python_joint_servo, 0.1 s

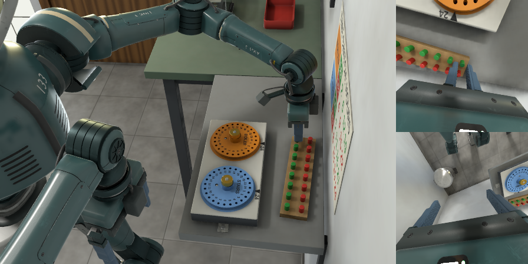R joints 102 34 -79 119 -73 100 -92, 344 -92 247, 0 0 -100, 0 100 0, 110. L joints 76 55 -85 76 -98 79 -149, 534 390 45, 6 1 -100, -19 98 0, 20. Torso joints 414. Base. Camera 653 -405 885, -31 62 -72, 93 36 -9
right.servo_j([1.773, 0.590, -1.383, 2.076, -1.274, 1.747, -1.613])
right.gripper.move(0.110)
left.servo_j([1.329, 0.968, -1.476, 1.324, -1.709, 1.385, -2.593])
left.gripper.move(0.020)
torso.move(0.414)
base.move(0.000, 0.000, 0.000)

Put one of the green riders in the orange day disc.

left.servo_j([1.309, 0.967, -1.480, 1.325, -1.716, 1.364, -2.588])
